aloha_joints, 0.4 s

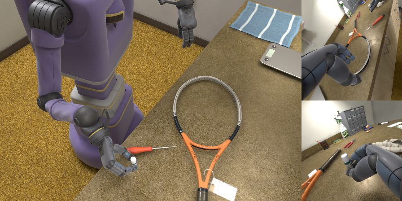R joints -1 23 35 117 13 -56 83, 461 -569 80, 86 12 -49, 16 -99 3, 8, tips 16 29 105, 26 52 107, 7 52 107. L joints 99 15 -86 95 -105 59 -152, 491 -68 174, 5 -3 -100, -55 83 -5, 44, tips 17 -10 105, 26 -70 106, 7 -70 106. Torso joints 366. Camera 606 -848 777, -19 59 -78, 95 30 0
[1.720, 0.260, -1.495, 1.651, -1.829, 1.032, -2.660, 0.53, 0.017, -0.010, 0.105, 0.026, -0.070, 0.106, 0.007, -0.070, 0.106, -0.023, 0.410, 0.613, 2.042, 0.235, -0.971, 1.442, 0.09, 0.016, 0.029, 0.105, 0.026, 0.052, 0.107, 0.007, 0.052, 0.107, 0.366]

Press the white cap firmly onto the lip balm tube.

[1.720, 0.260, -1.495, 1.651, -1.830, 1.033, -2.660, 0.54, 0.017, -0.010, 0.105, 0.026, -0.070, 0.106, 0.007, -0.070, 0.106, 0.056, 0.363, 0.674, 1.873, 0.070, -0.900, 1.484, 0.00, 0.020, 0.063, 0.087, 0.026, 0.028, 0.092, 0.007, 0.038, 0.100, 0.366]
